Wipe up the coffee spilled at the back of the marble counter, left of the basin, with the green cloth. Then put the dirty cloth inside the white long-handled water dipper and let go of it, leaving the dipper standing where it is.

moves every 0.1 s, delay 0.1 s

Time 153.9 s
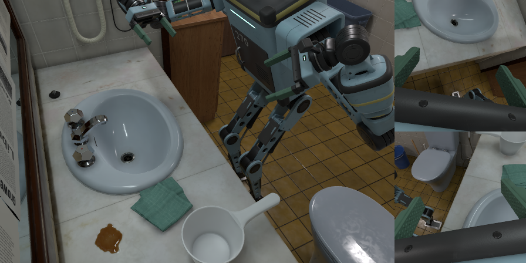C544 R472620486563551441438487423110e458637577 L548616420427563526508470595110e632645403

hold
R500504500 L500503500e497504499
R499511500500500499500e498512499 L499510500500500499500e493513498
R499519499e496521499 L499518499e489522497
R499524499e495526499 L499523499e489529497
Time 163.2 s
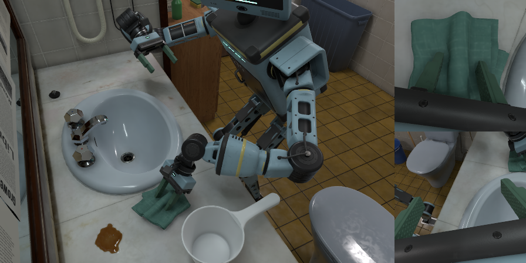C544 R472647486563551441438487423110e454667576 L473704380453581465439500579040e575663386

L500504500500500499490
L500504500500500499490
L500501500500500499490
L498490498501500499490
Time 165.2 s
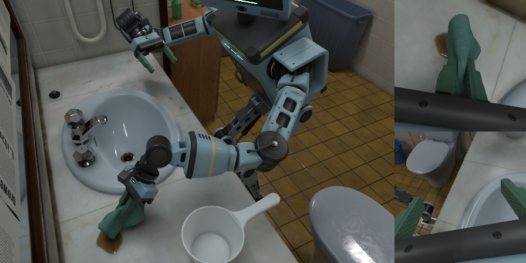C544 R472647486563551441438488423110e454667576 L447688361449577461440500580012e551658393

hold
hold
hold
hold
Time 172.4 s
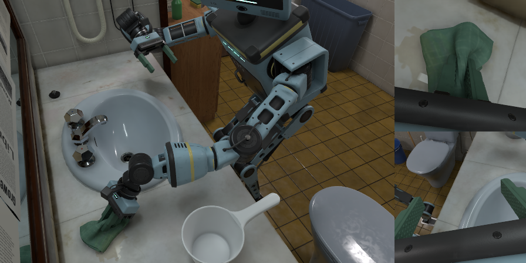C544 R472647486563551441438487423110e454667576 L431703357446573459439500579014e535662403

L512505472
L514505472
L516505473
L518505475
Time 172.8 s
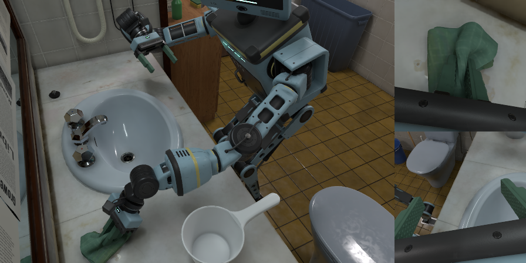C544 R472647486563551441438487423110e454667576 L435703347445573459439499579014e534661403

L520505480
L519505485
L514505491
hold
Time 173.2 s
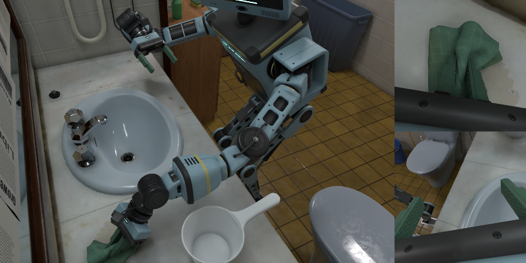C544 R472647486563551441438487423110e454667576 L442703340445572459439499579014e539661400

hold
hold
hold
L495504507
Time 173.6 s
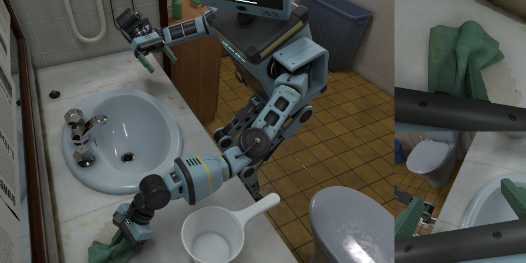C544 R472647486563551441438487423110e454667576 L442703339445572458439499579014e540661399

L488504516
L482504523
L481504525
L482504526
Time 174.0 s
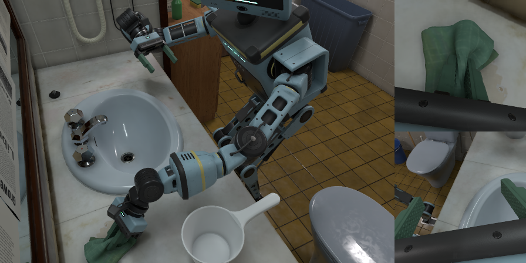C544 R472647486563551441438487423110e454667576 L437703346446573458439500579013e538661401

L484504526
L486504526
L487505527
L491504526
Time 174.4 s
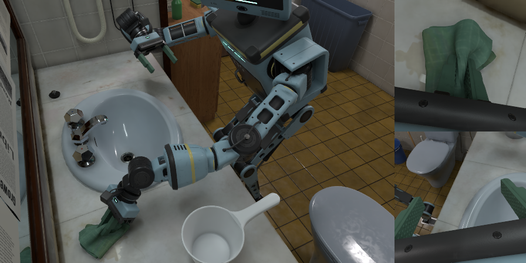C544 R472647486563551441438487423110e454667576 L431703356446573458439500579013e534662404

L496504523
L506504510
L514504497
L517504484
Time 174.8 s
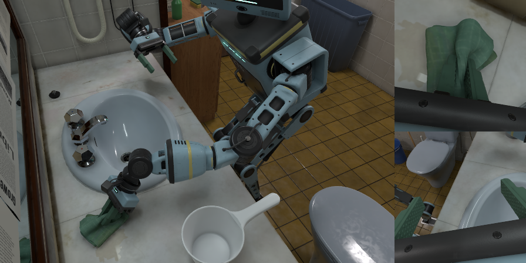C544 R472647486563551441438487423110e454667576 L431703363446573458439500579014e536663403

L516504475
L515504471
L515504471
L514504474
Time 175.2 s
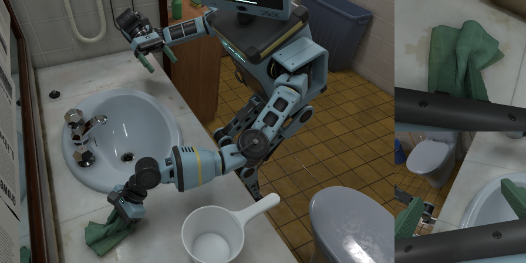C544 R472647486563551441438487423110e454667576 L437703353445573459439500579014e540663400

L512504478
L508504486
hold
L502504497
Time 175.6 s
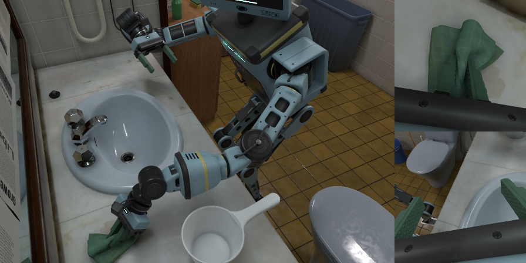C544 R472647486563551441438487423110e454667576 L440703347445573459439499579014e542662399

hold
hold
L503502498
L506490498
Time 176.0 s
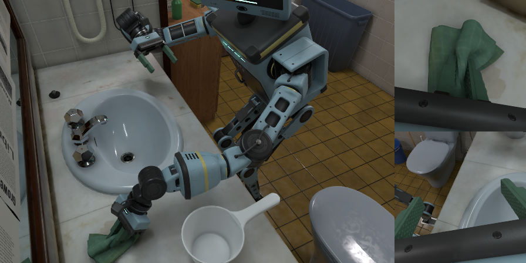C544 R472647486563551441438487423110e454667576 L440703347445573459439499579014e542662399

L509477497
L511464498
L513458499
L516455499502497499500
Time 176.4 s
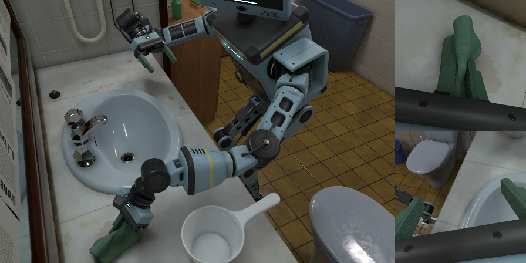C544 R472647486563551441438487423110e454667576 L444691346446573458439500579013e546659395

L519456499504494497500
L521454498504492495500
L525453497504491495500
L530457498505491495500
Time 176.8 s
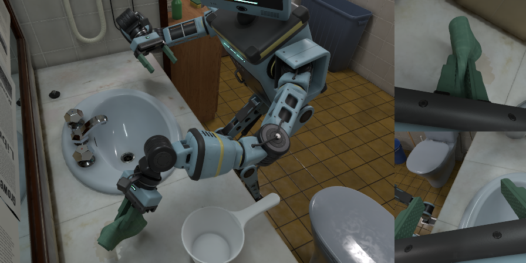C544 R472647486563551441438488423110e454667576 L453671345454578457432500573013e549651392

L537464497505491495500
L543473496505492495500
L546483496505493496500
L547492496504493497500
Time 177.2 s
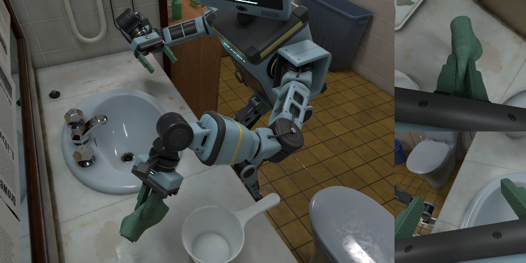C544 R472647486563551441438488423110e454667576 L470657344464584458424500565013e556643389

L549497496504494497500
L550500496504494497500
L549500496504494498500e540498494
L548500496504495498500
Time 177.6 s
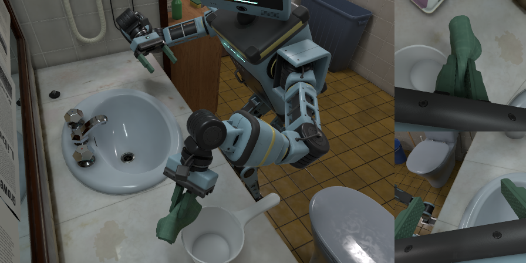C544 R472647486563551441438488423110e454667576 L491656342471587460418500557013e571643384

L545499496503495497500
L536500497503496497500
L525499498502497498500
L513500499
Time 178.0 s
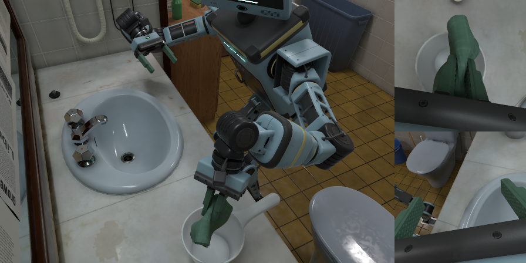C544 R472647486563551441438488423110e454667576 L509656340477590462415500552013e586642383

L504500500
hold
hold
hold
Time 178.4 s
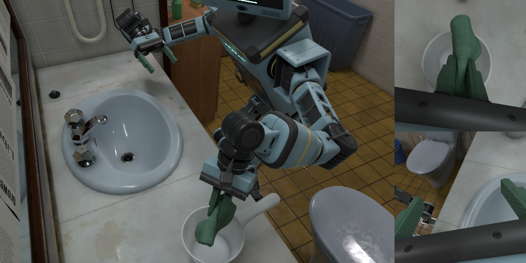C544 R472647485563551441438488423110e454667576 L511656340478590462414500552013e589642383

hold
hold
hold
hold
